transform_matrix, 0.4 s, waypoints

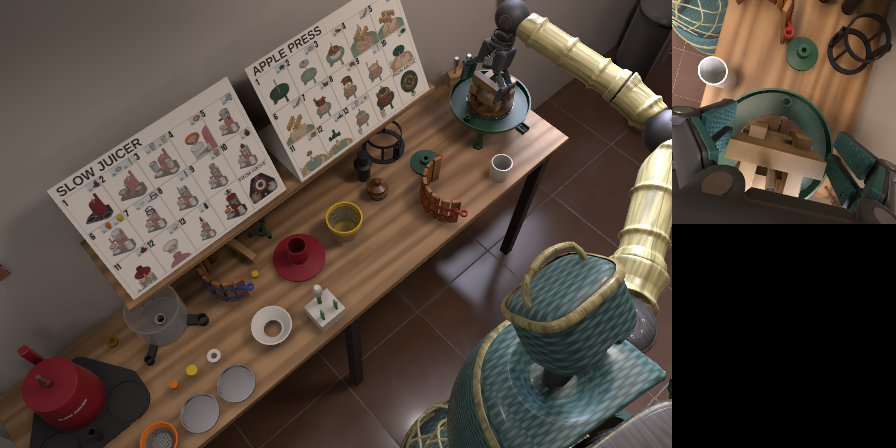R 812 -482 957, -4 26 -96, 99 15 0, 112. Base. Camera -47 446 2323, 45 -22 -87, -52 -85 -5
matrix: -0.148 0.988 -0.037 0.812 0.953 0.152 0.261 -0.482 0.264 0.003 -0.965 0.957; gripper: 0.112
base: 0.000 0.000 0.000

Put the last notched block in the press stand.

matrix: -0.116 0.993 -0.038 0.805 0.953 0.122 0.279 -0.449 0.281 -0.003 -0.960 0.979
